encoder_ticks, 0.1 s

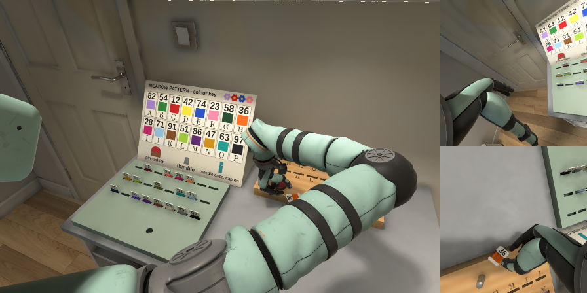R joints 62 98 -59 110 -127 95 103, 437 -491 80, -5 -78 -63, 16 62 -77, 9, tips 13 24 104, 13 54 105, 5 37 62. L joints 149 70 -95 121 -115 103 -123, 447 123 344, 0 1 -100, -98 -19 0, 81, tips 13 10 103, 18 -89 104, 3 -90 105. Torso joints 163. Base. Camera -72 -242 639, 80 -12 -59, -18 -98 -5
2756,3161,1373,3297,598,3124,3215,9,13,24,104,13,54,105,5,37,62,3741,2845,971,3426,745,3218,654,81,13,10,103,18,-89,104,3,-90,105,163,0,0,2048

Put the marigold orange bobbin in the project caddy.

2785,3117,1338,3296,498,3215,3202,9,13,23,104,13,55,105,5,37,62,3741,2845,971,3426,745,3218,654,81,13,10,103,18,-89,104,3,-90,105,163,0,0,2048
